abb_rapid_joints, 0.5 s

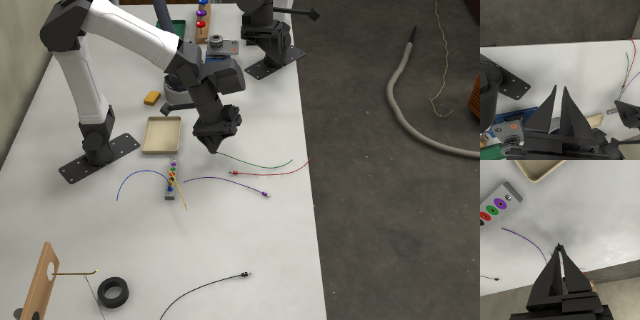R joints 48 -3 126 38 97 16, 255 -98 839, 30 16 -94, -51 86 -2, 7. L joints 66 -41 133 75 96 -80, 173 198 919, 18 -15 -97, 55 -80 23, 13. Camera 974 -610 1701, -54 45 -72, 66 76 -2
T_ROB_R: MoveAbsJ [47.6,-3.3,126.5,38.1,96.7,15.8], vmax, fine, tool0;
T_ROB_R: g_MoveTo 6.6;
T_ROB_L: MoveAbsJ [65.7,-40.6,133.3,74.9,96.1,-79.8], vmax, fine, tool0;
T_ROB_L: g_MoveTo 13.4;

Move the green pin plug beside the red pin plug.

T_ROB_R: MoveAbsJ [48.4,-3.2,132.6,31.8,97.1,16.4], vmax, fine, tool0;
T_ROB_R: g_MoveTo 0.0;
